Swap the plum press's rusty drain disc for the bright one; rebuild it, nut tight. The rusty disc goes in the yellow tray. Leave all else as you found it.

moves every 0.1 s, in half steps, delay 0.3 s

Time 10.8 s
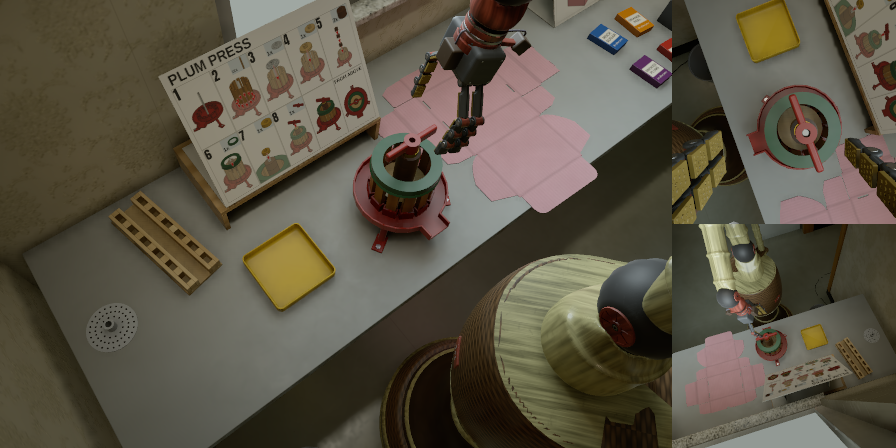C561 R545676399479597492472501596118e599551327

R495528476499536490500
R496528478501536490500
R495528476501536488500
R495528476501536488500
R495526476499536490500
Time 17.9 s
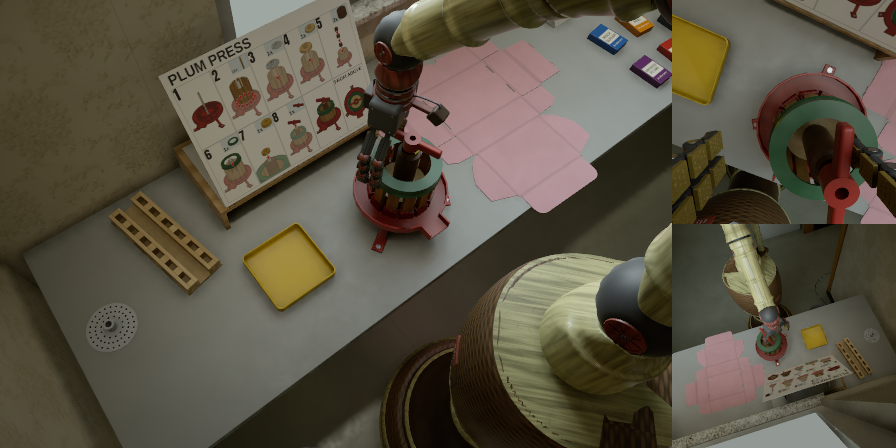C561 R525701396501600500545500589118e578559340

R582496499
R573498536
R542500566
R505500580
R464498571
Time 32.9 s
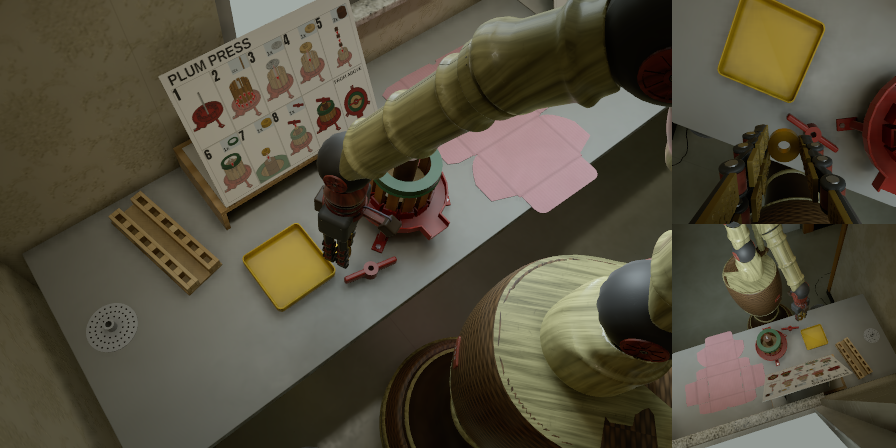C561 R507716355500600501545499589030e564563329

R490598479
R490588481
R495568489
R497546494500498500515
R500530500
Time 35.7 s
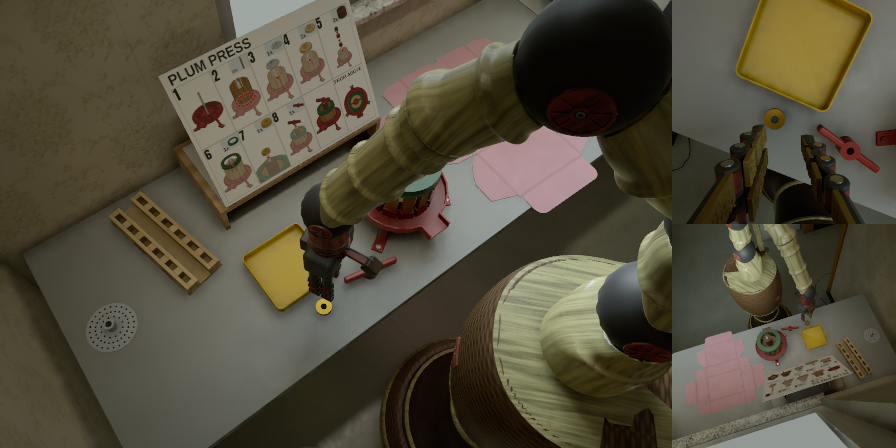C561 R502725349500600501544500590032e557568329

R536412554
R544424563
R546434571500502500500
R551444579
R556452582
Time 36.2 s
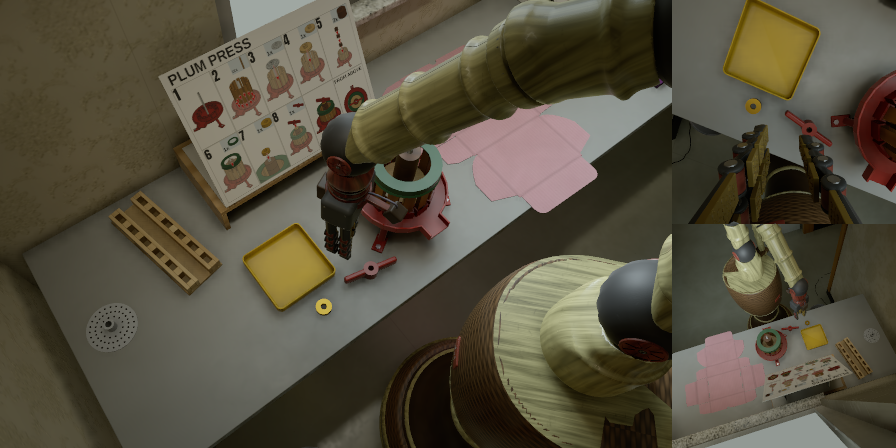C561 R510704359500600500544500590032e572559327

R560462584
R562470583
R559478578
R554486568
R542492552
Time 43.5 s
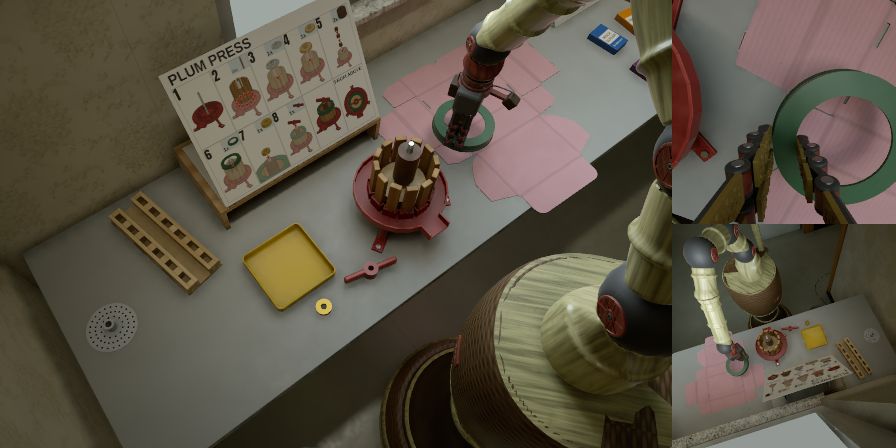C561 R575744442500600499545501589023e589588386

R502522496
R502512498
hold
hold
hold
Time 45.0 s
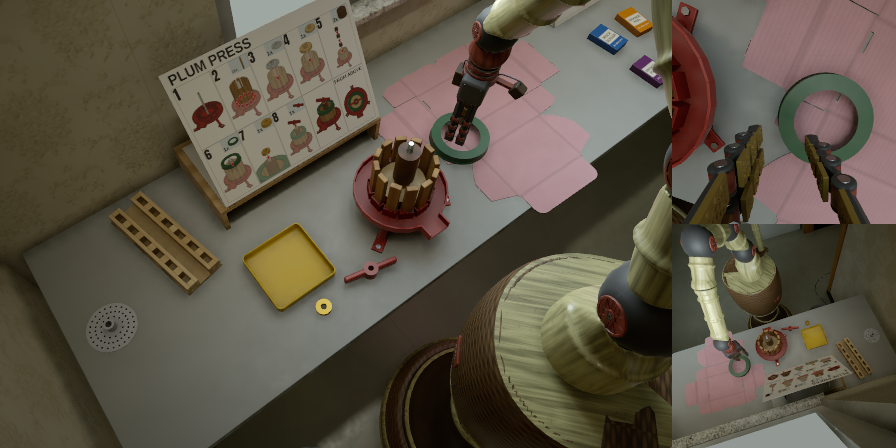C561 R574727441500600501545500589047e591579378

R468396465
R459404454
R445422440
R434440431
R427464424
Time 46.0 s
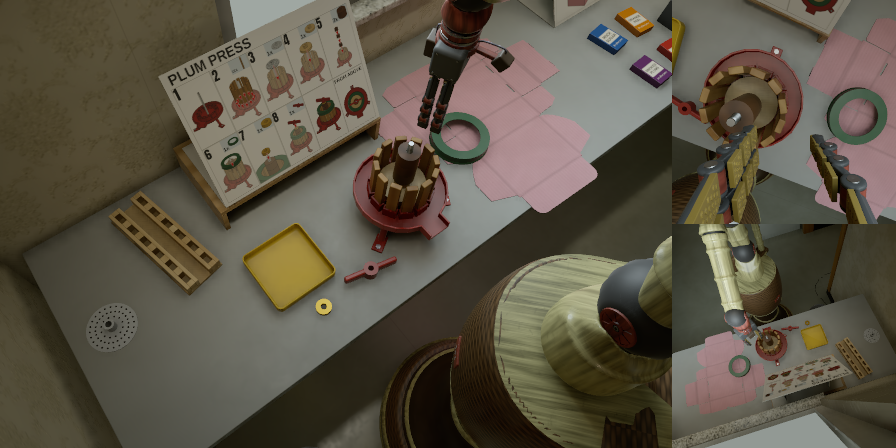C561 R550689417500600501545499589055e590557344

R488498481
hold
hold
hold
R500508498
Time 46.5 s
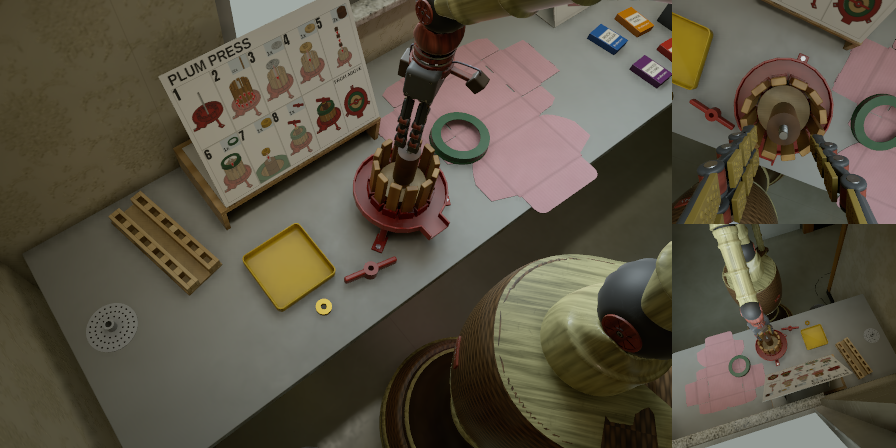C561 R541690407500600500545500589055e588556339

R500522500
R500544500
R502560500
R504570496
R504570496
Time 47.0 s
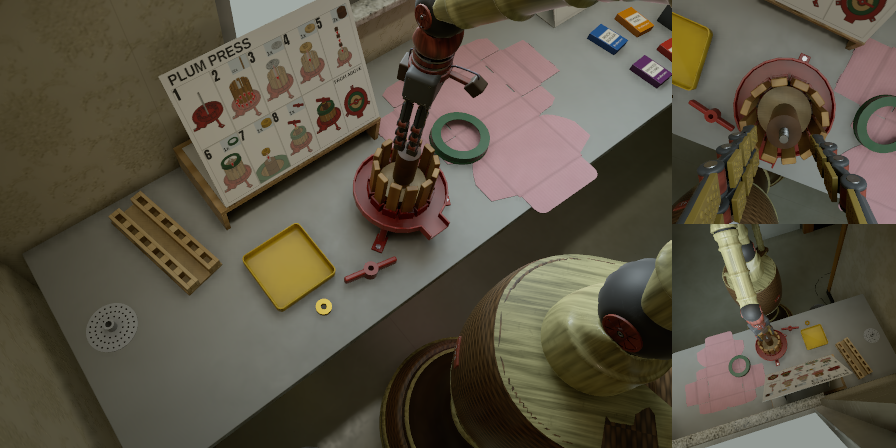C561 R540694407500600500545500589055e586558342

R502570496
R502568498
R502556498
R502542498500500500479
R502530496
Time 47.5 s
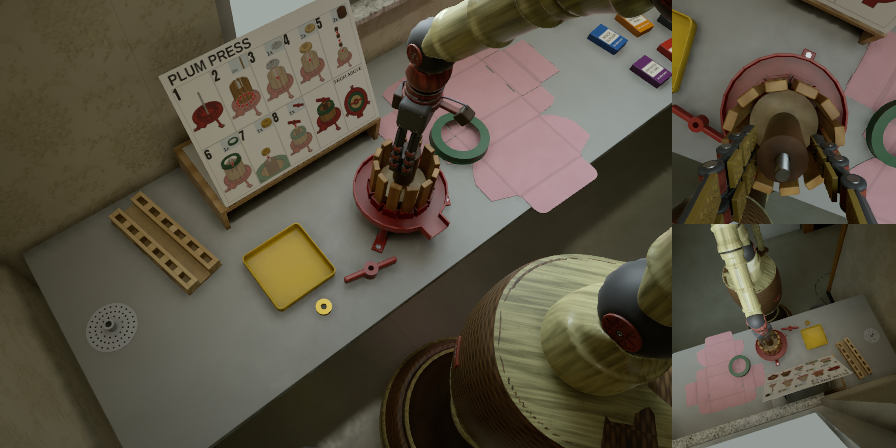C561 R540712407500600500545500589055e581563350

R502524496
R502510498
hold
hold
hold
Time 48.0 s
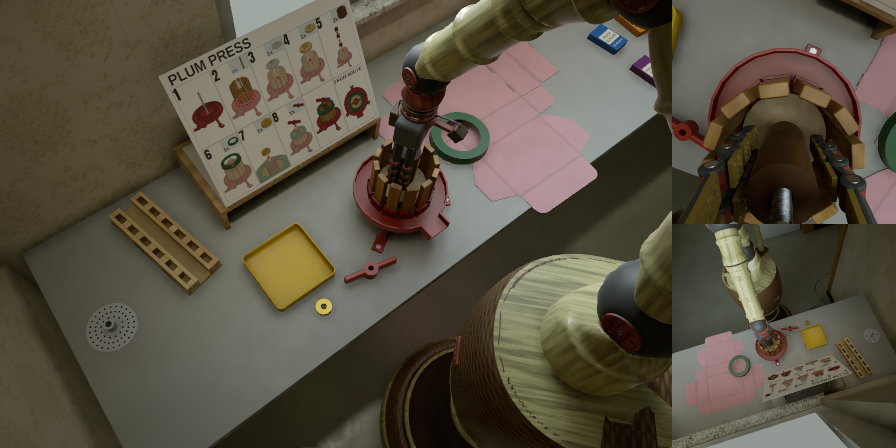C561 R540722407500600499545501589049e576569356

hold
hold
R502488498
R502476498
R502462498
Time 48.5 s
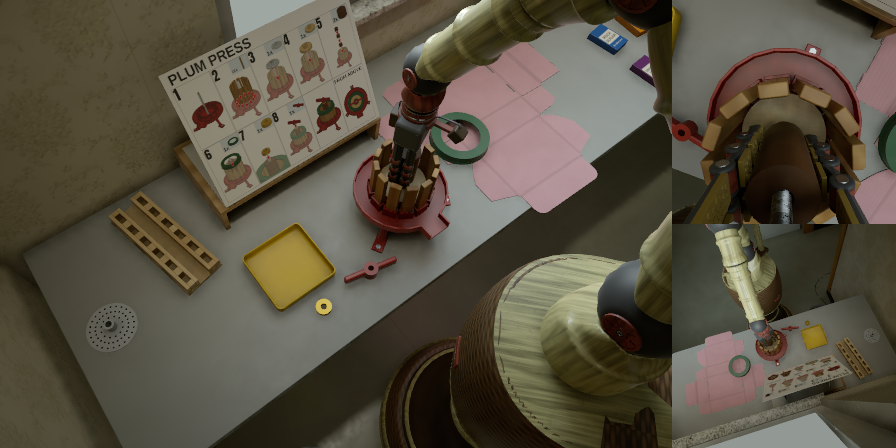C561 R540722407500600499545501589041e576569356

R502452498
R502438498
R502426498
R500418498
R500420498
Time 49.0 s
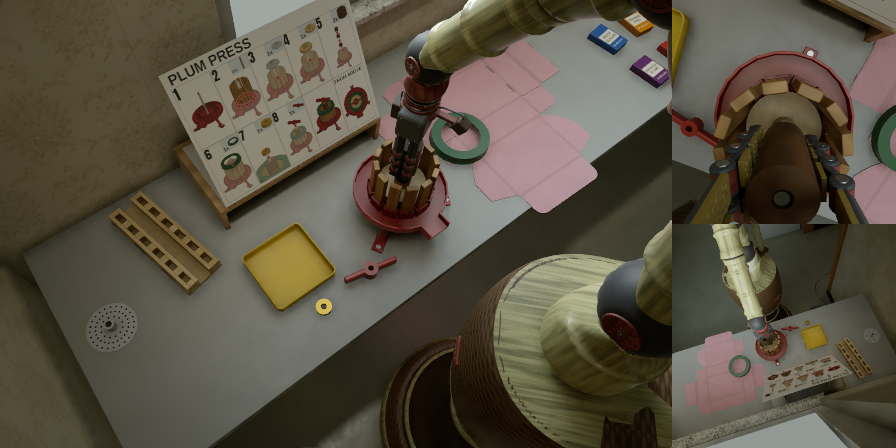C561 R540713407500600500545500589041e580565351

R500424500
R502428500
R502446498
R502464498
R502484498
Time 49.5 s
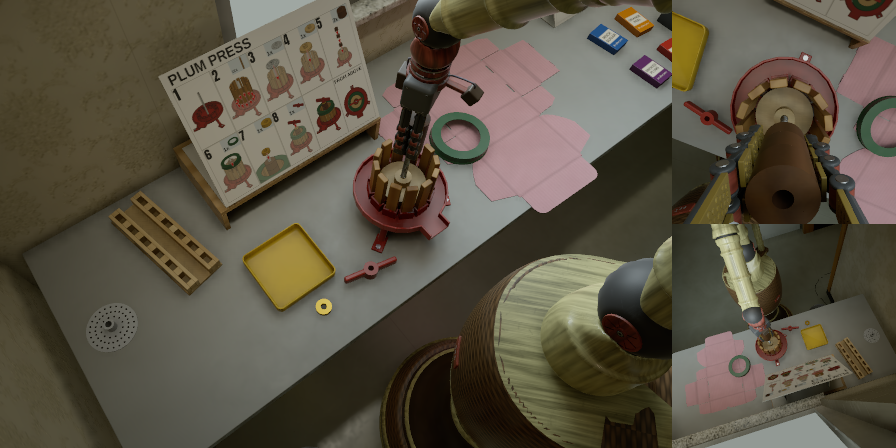C561 R540695407500600500545500589041e585559343

hold
R502496498
Re494490505
hold
hold
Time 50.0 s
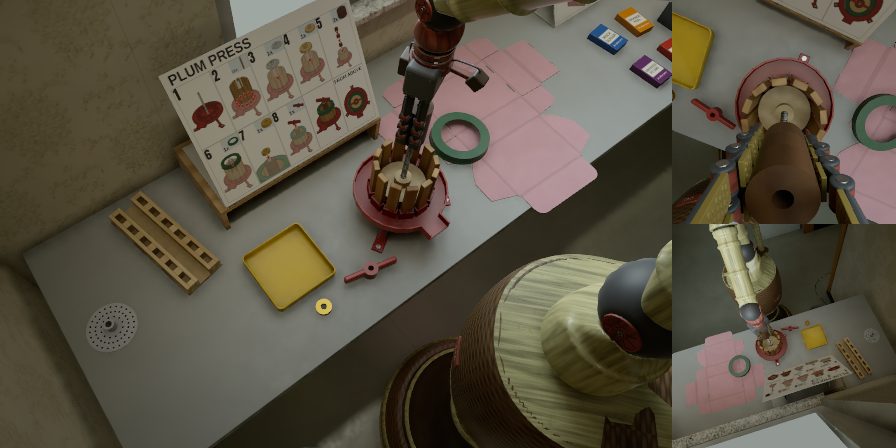C561 R540689407500600499545501589041e588556339

R511496495
R527496491
R553496488
R577496483502500500500
R592498479
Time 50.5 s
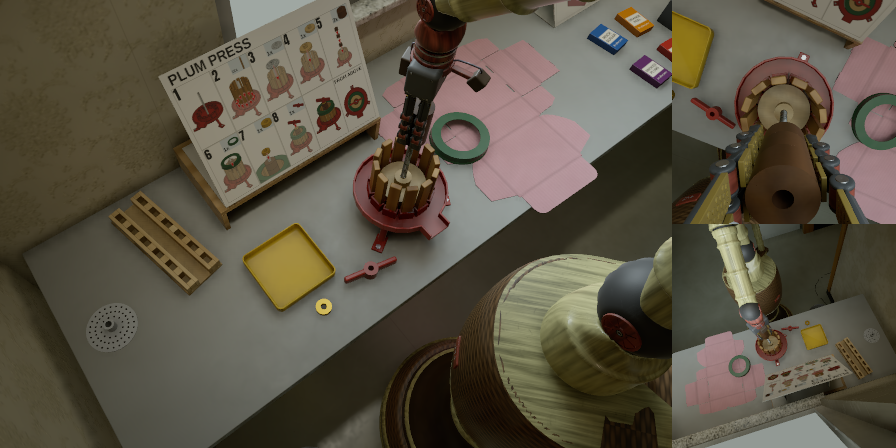C561 R543689407500600499545501589041e589555339

R600506478
R594528479
R583552482
R563574487e496512537
R547590489e486520556
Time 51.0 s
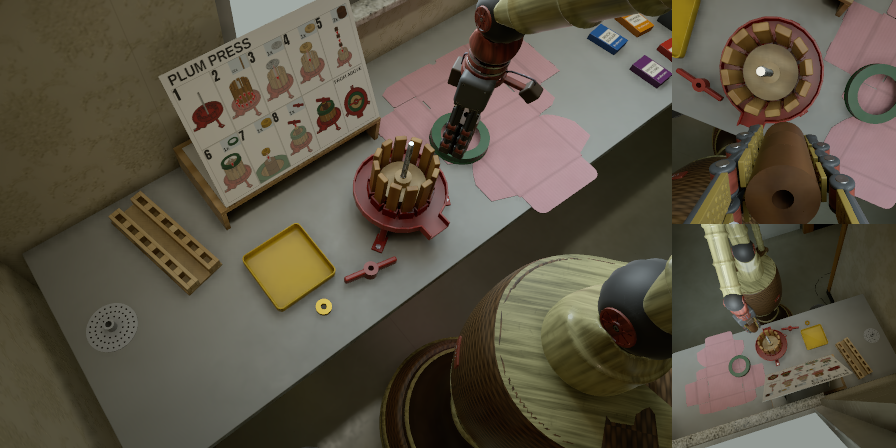C561 R565692402499600500545500589041e598553332

R533598490e482530569
R525602491e480540575
R519602494e477544581
R515602492
R509602495
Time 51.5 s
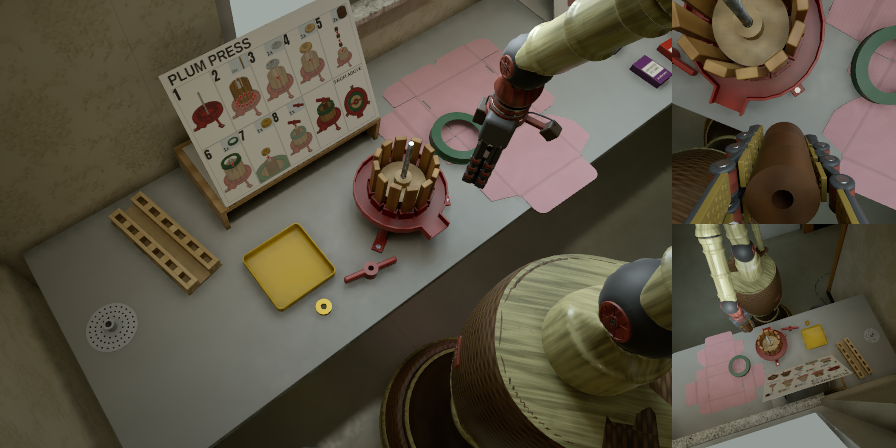C561 R577715400500600500545500589041e595559346

R507602495
R507592495
R506578495
R504558496
R502542498502500500516
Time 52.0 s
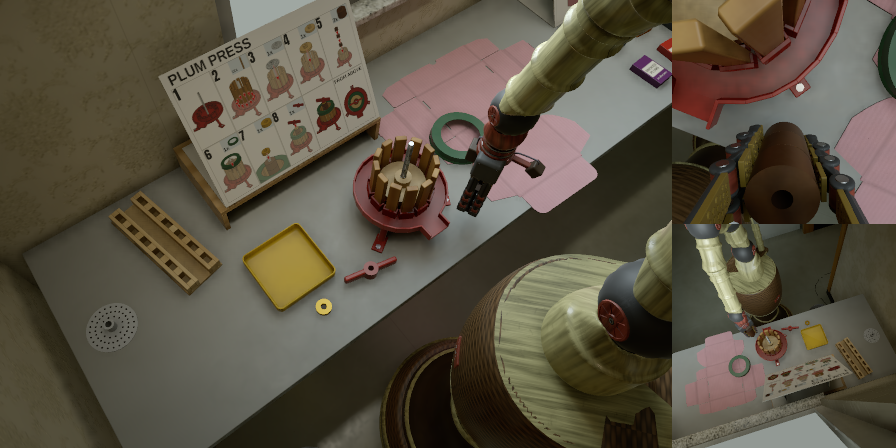C561 R579742400500600500545500589041e590574367

R502528498
R502518498
R502510496
hold
hold
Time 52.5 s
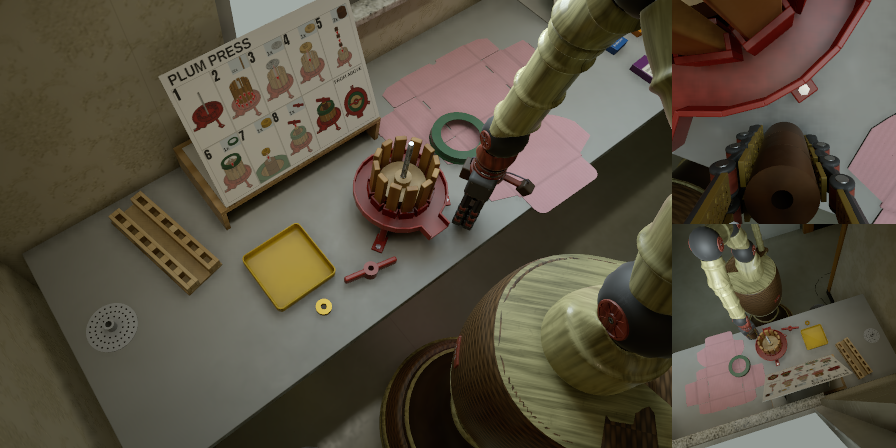C561 R580754399500600500545500589042e587583375

hold
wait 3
R500484500
R500466500
R502440500
R502418496
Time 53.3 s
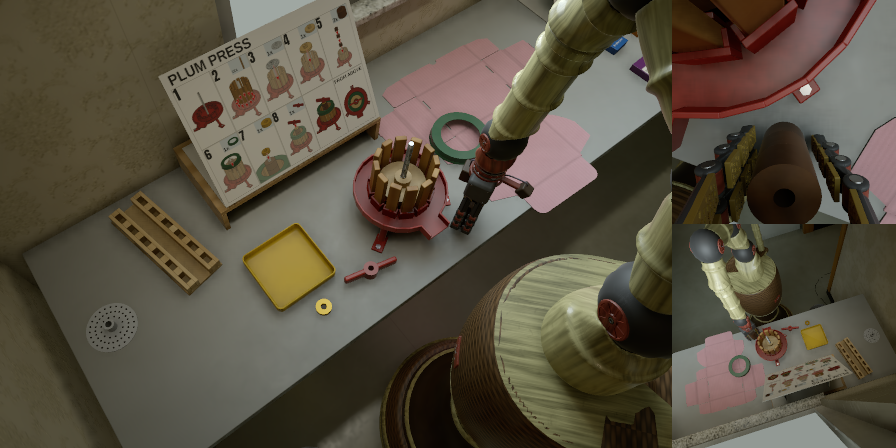C561 R580754399500600500545500589057e587583375

R500398498
R498390498500500500490
R496386500
R494386501498500500500
R490386503
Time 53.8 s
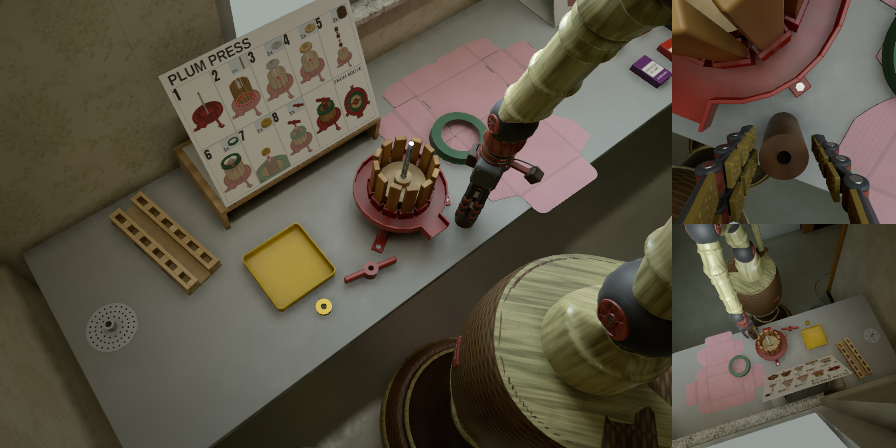C561 R579735399500600501545499589057e592568358

R486388504
R478390504
R466394506
R447412510
R427434514
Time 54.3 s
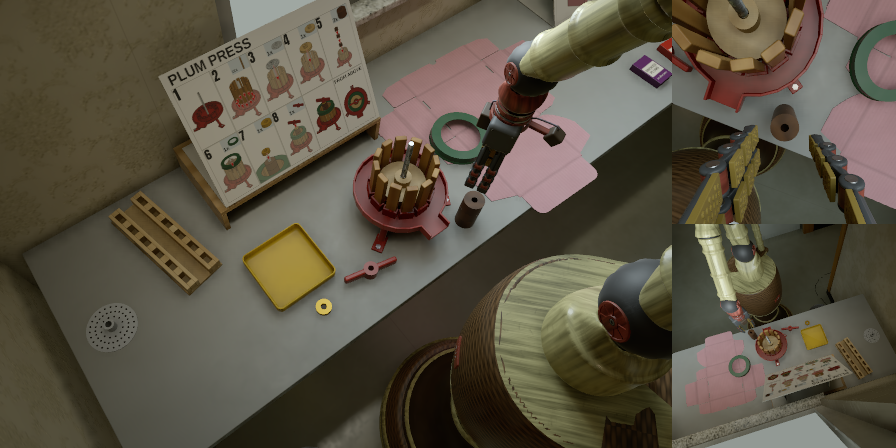C561 R577706400500600501545499589047e598555336

R407464517
R396486520
R397498518
R409498516
R435498511
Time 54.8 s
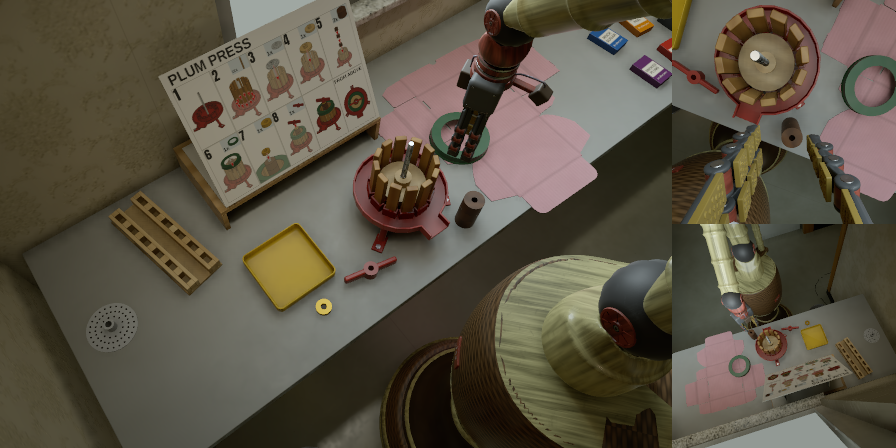C561 R562689403500600501545499589047e597552332

R460498507
R482496502
hold
hold
hold
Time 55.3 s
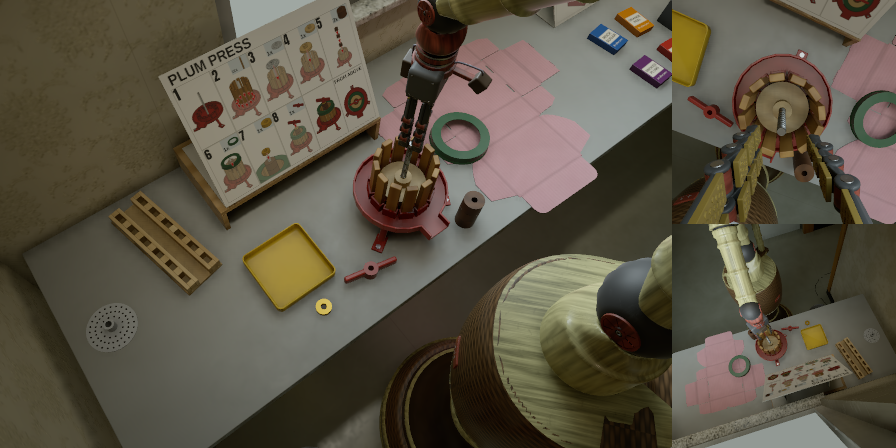C561 R541690407501600500545499589047e587555340

R500508498
R500522496
R500542496
R502556498
R502566498
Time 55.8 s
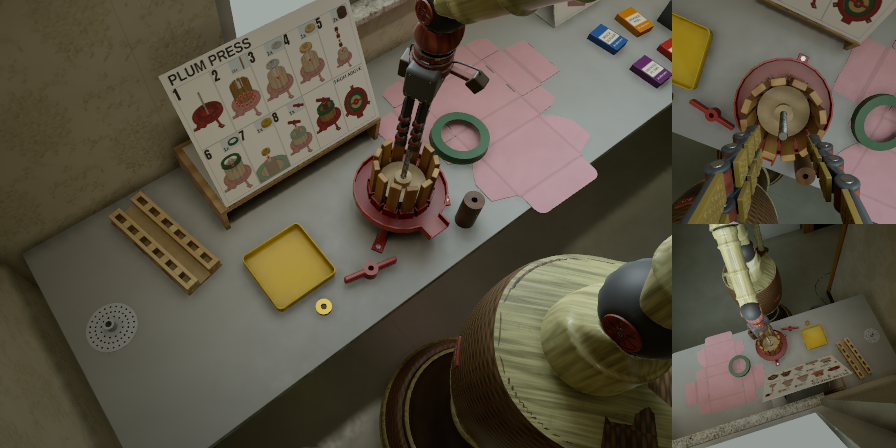C561 R540690407500600500545500589047e587556340

R502570498
R502568498
R504568496
R502566496
R502566496
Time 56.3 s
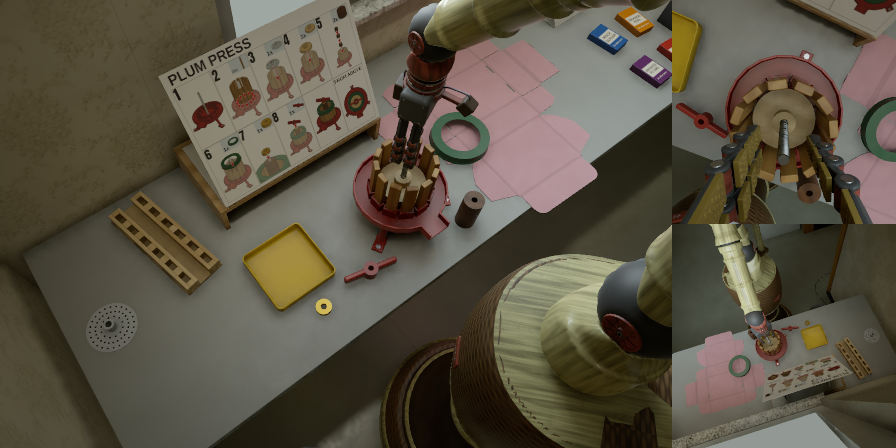C561 R540708407500600500545500589047e580562350

R502554498
R504540498500498502477
R502528498
R502520496
R502510498
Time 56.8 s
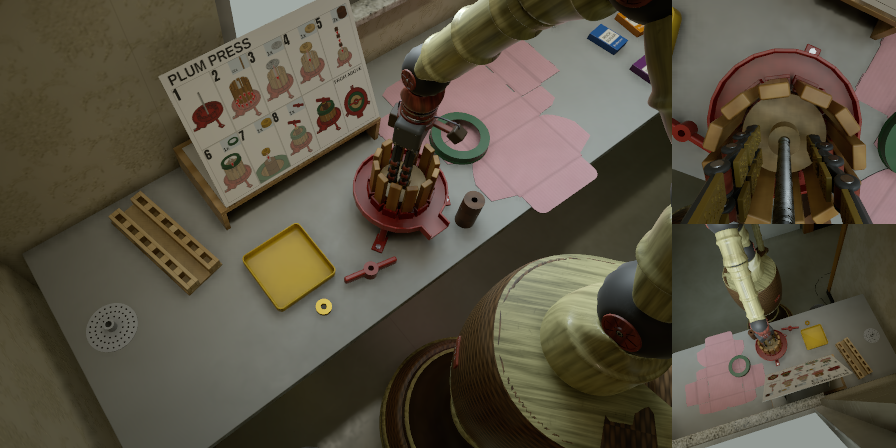C561 R540724407500600500545500589047e575569357

hold
hold
R502496498
hold
hold
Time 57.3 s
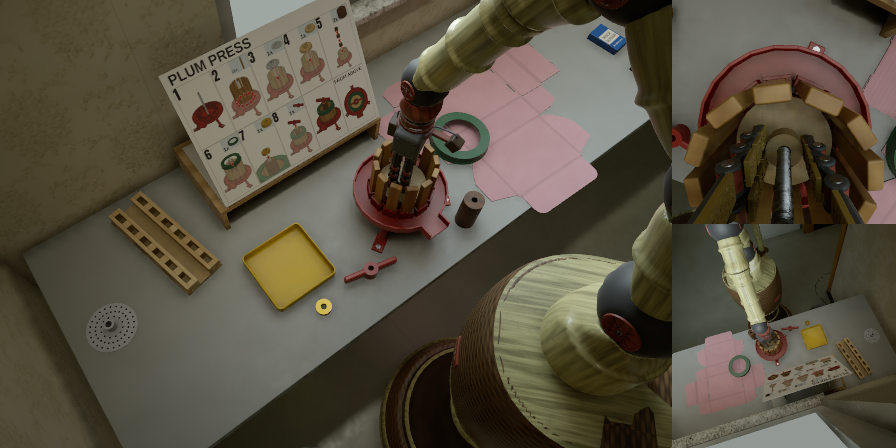C561 R540729407499600500544500590033e573572360

R502488498
R502476498
R502460498
R502450498
R502436498
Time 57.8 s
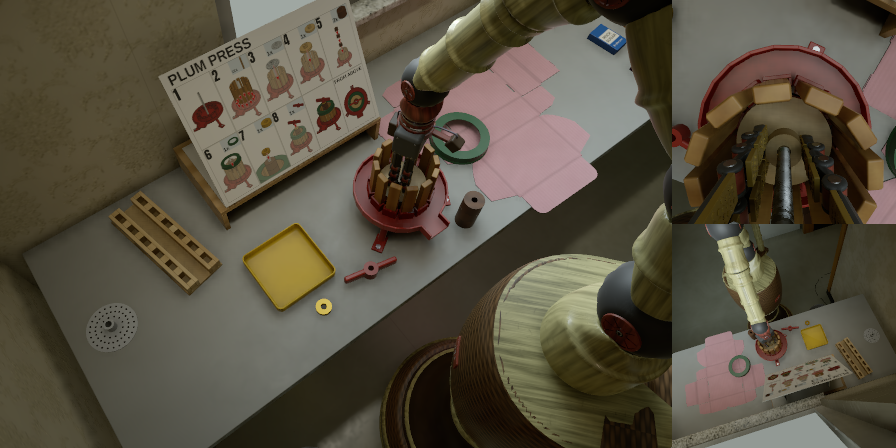C561 R540728407499600500544500590032e573572360

R502426498
R500418498
R500418498
R500416500
R500418500
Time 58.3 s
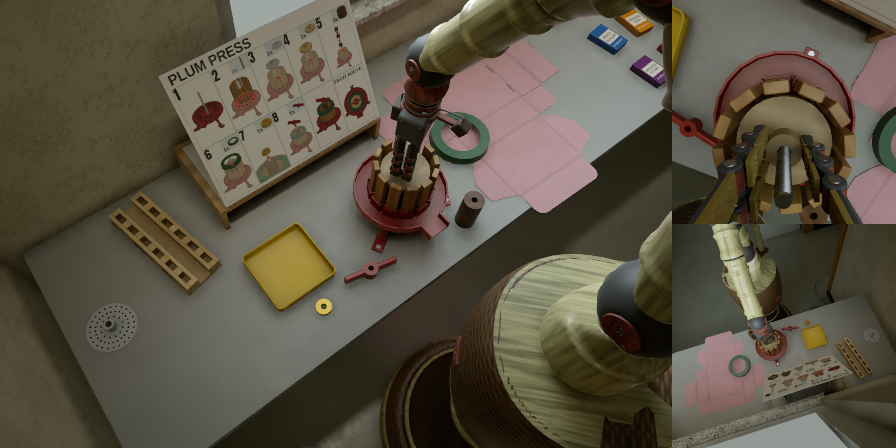C561 R540713407499600500544500590032e580563350

R500420500
R502428498
R502444498
R502464498
R500482500
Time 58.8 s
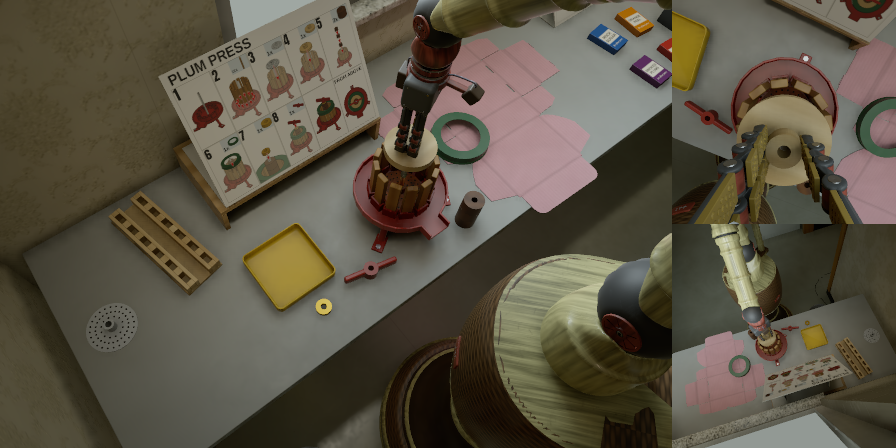C561 R540695407499600500544500590032e586557342

hold
hold
R502496496
hold
hold
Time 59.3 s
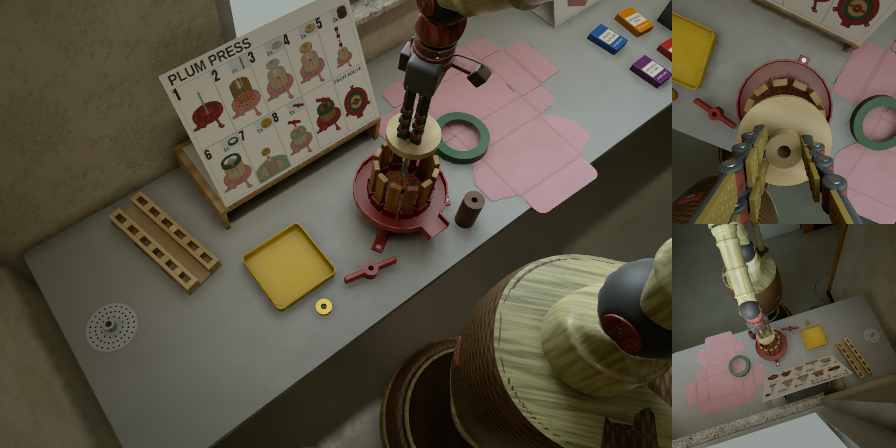C561 R540687407500600500544500590032e588555338

hold
R502496498
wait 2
R489496495502502500500
R473496495502504500500
R445496494500508500500
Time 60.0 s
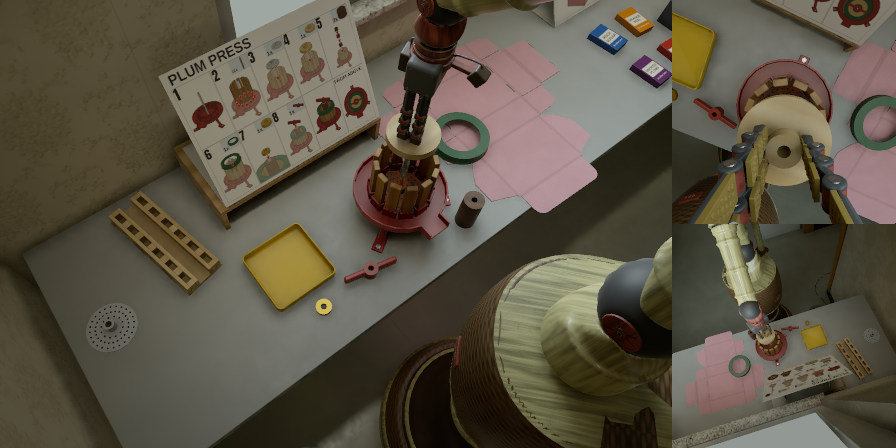C561 R540687407499600500544500590032e588555338

R421496495500512500500
R401496495500514500500
R395500494500516502500
R395514494500516502500
R405532493500518502500
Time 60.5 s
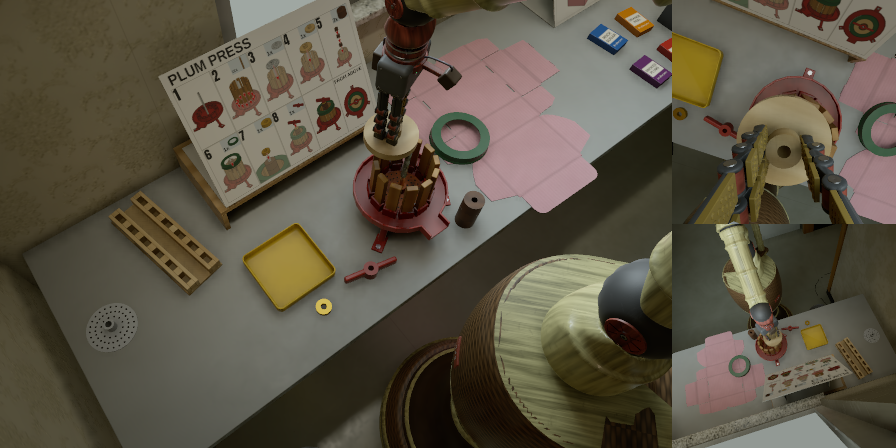C561 R527686407501600501550499586032e583556340

R423560495500518502500
R445582496500518502500
R465598496500516502500
R477604497502516504500
R487608495502516502500
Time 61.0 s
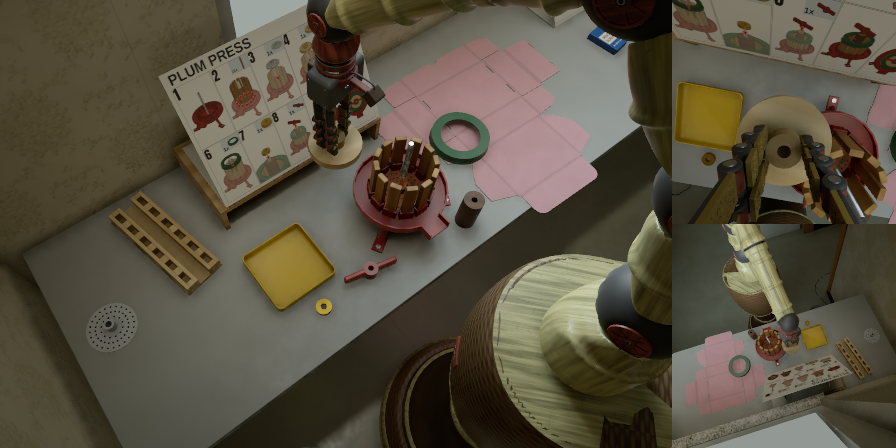C561 R501699406501600500564499577032e563567350

R492606497500516502500
R494606497500516502500
R496606498502516502500
R500600498502514502500
R502588498500512502500
